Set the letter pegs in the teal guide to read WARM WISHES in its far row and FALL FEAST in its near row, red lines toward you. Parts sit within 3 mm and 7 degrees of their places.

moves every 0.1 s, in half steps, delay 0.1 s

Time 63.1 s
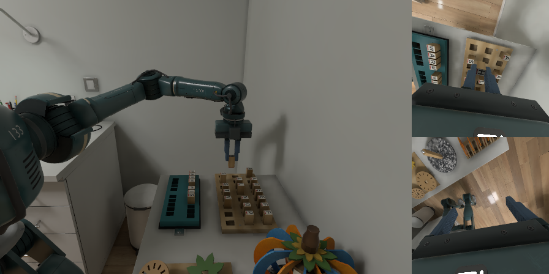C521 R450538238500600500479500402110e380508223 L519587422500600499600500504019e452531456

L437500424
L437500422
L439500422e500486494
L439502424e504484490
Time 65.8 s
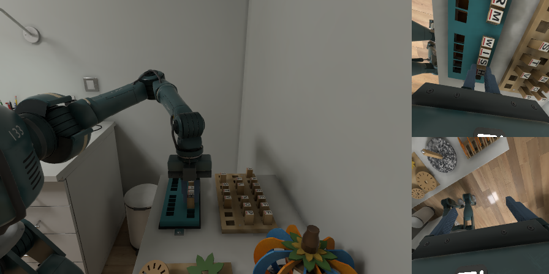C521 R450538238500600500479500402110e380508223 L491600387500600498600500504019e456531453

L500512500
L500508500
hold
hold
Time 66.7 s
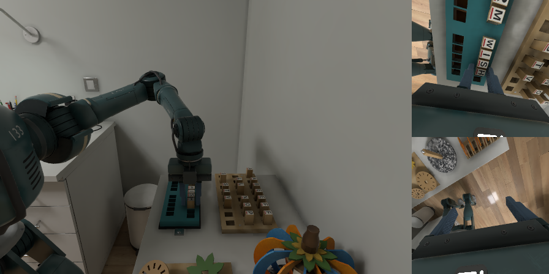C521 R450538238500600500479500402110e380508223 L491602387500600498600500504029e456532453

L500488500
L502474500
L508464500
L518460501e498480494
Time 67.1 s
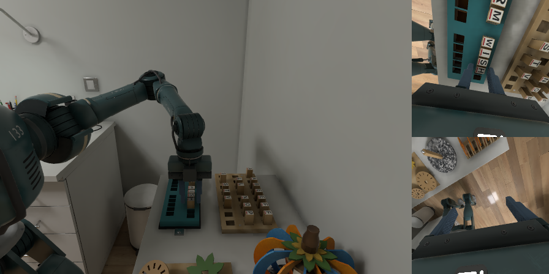C521 R450538238500600500479500402110e380508223 L492597387500600498600500504032e456530453

L544470504
L572484505
L592496505
L600500508
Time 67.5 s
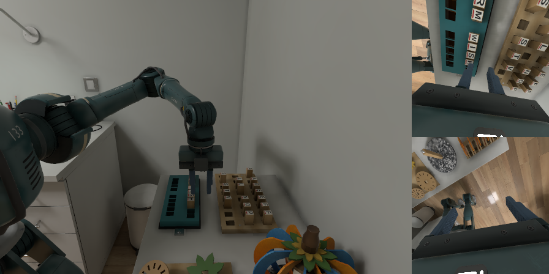C521 R450538238500600499479499402110e380508223 L506593389500600498600500504032e460528447

L604500508502500500500
L604502508e542504440
L602504506e540506435
L594504507
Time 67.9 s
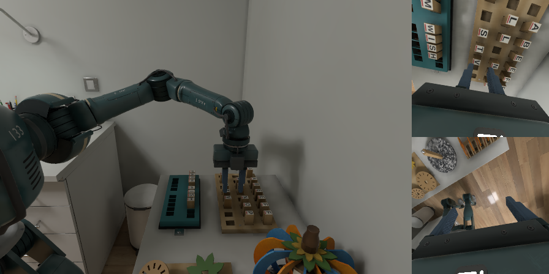C521 R450538238500600499479499402110e380508223 L526593390499600498600501504032e469530435

L574508505
L552512504
L532514503
L516512503500500500500
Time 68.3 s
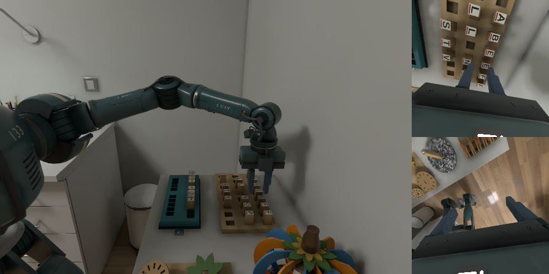C521 R450538238500600499479499402110e380508223 L540595392499600499600501504032e474534425

L506506500
L502502500
hold
hold
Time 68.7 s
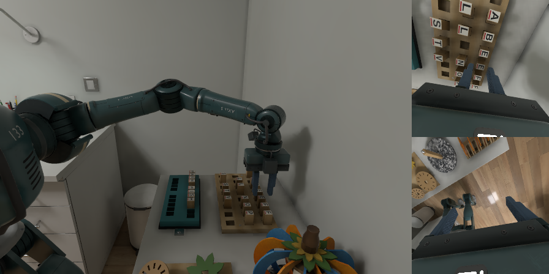C521 R450538238500600500479500402110e380508223 L541596392499600499600501504032e474534425

hold
L500510498
L500520498
L500526498
L500526500500502498495
L500518500
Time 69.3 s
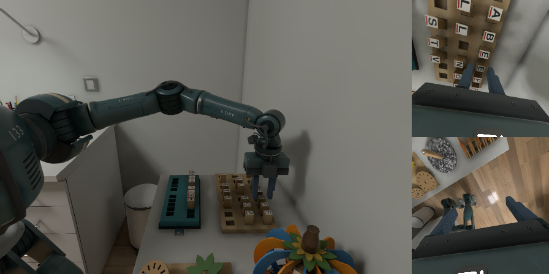C521 R450538238500600500479500402110e380508223 L541601392500600499600500503028e475536425

L500508500500500500500
L500502500
hold
L500500500500500500485
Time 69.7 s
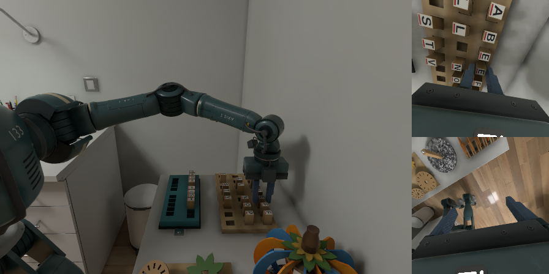C521 R450538238500600500479500402110e380508223 L541602392500600499600500503027e475537425

hold
hold
hold
L500498500500500500491
L500486500
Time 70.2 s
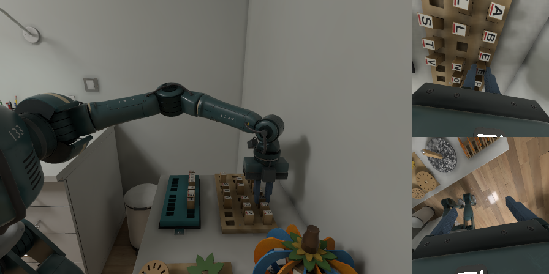C521 R450538238500600500479500402110e380508223 L541602392500600499600500503019e475537425

L500466500
L496444500
L486432499
L460442495
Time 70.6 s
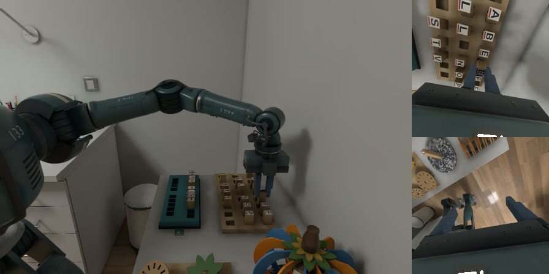C521 R450538238500600500479500402110e380508223 L541593391500600498600500503019e473532426

L430462487e470464547
L409482483e464470557
L399496480e462480557
L395502480500498502500
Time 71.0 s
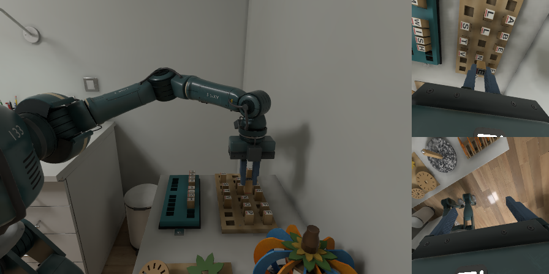C521 R450538238500600500479500402110e380508223 L522586388501600499600499503019e466526437

L395502480
L399502480
L405506482
L422514485
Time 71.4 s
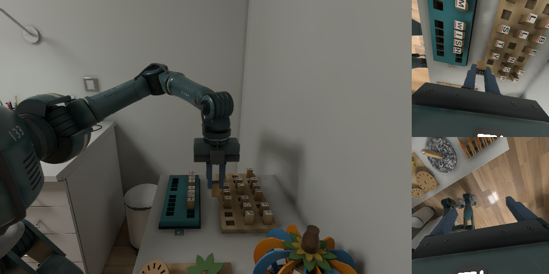C521 R450538238500600500479500402110e380508223 L503587384500600499600500504019e460525446

L442522490e489500514
L466532497e496504510
L484536501e500510506
L494534504
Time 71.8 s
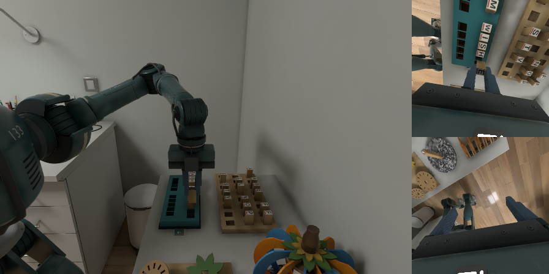C521 R450538238500600500479500402110e380508223 L492592382500600499600500504019e458526448

L498524502
L500512502
hold
L502502500
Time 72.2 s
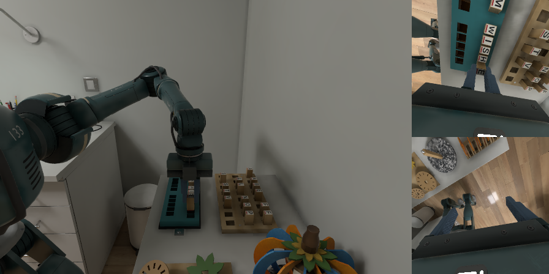C521 R450538238500600500479500402110e380508223 L491596382499600499600501504019e459527448

hold
L500500500
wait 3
L500502500
L500504500498500498500
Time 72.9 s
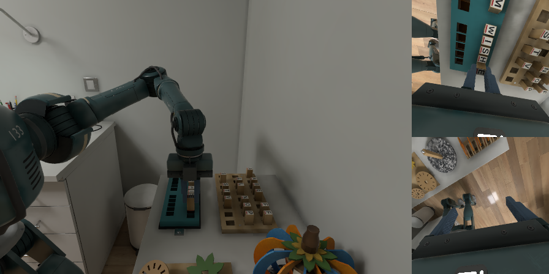C521 R450538238500600500479500402110e380508223 L492596382499600499600501504019e459528448

L498508500
L498510500
L500512500
L500512500
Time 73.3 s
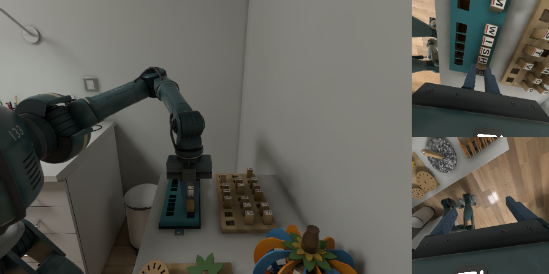C521 R450538238500600500479500402110e380508223 L491598382500600498600500504019e459528449

L500512500
L500510500
L500510500
L500512500
